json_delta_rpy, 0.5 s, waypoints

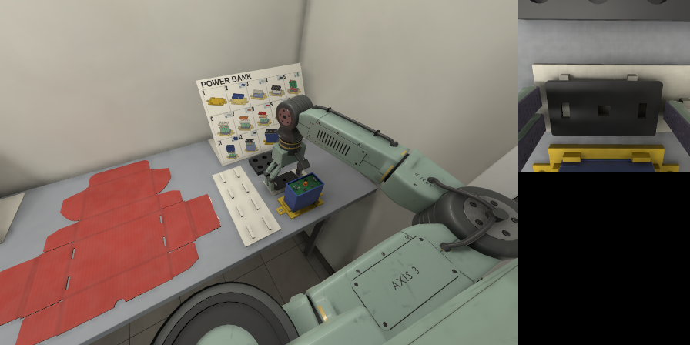R 588 -272 22, 0 0 -100, 9 -100 0, 106. Base. Head -22 46. Camera 231 -31 489, 64 -26 -72, -38 -93 0

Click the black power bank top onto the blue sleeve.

{"arm": {"position": {"x": 0.0, "y": 0.0, "z": 0.1}, "rotation": {"roll": 0.1, "pitch": 0.3, "yaw": 0.5}, "grip": 0.76}, "base": {"forward": -0.4, "left": -0.3, "turn_left": 0.0}, "head": {"pan": 0.1, "tilt": 0.0}}
